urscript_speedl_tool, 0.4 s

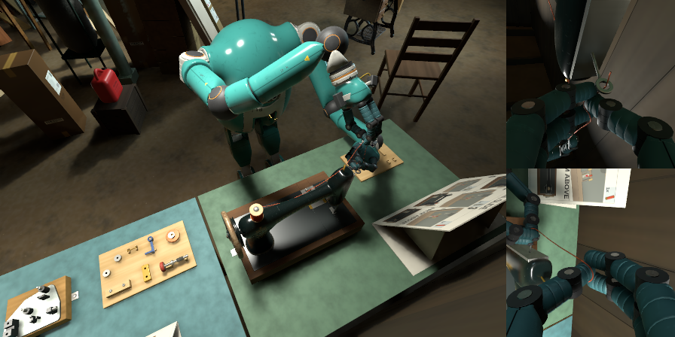R 254 473 431, 41 72 -56, 42 -70 -58, 0, tips 0 -4 144, 12 3 146, -12 3 145. L 269 598 444, -49 -44 -75, 75 22 -62, 0, tips 0 3 144, 12 -2 145, -12 -3 145. Base. Camera 867, -5 80 59, 100 6 0

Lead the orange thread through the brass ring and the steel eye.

speedl(in_tool([0.000, -0.007, 0.007, 0.00, 0.00, 0.00]), a=5) # right
rq_move(255) # right
set_thumb([0.000, 0.000, 0.000]) # right
set_index([0.000, 0.000, 0.000]) # right
set_middle([0.000, 0.000, 0.000]) # right
speedl(in_tool([0.000, 0.000, 0.000, 0.00, 0.00, 0.00]), a=5) # left
rq_move(227) # left
set_thumb([0.000, 0.046, 0.011]) # left
set_index([0.000, -0.042, 0.008]) # left
set_middle([0.000, -0.041, 0.007]) # left
set_base([0.000, 0.000, 0.000])
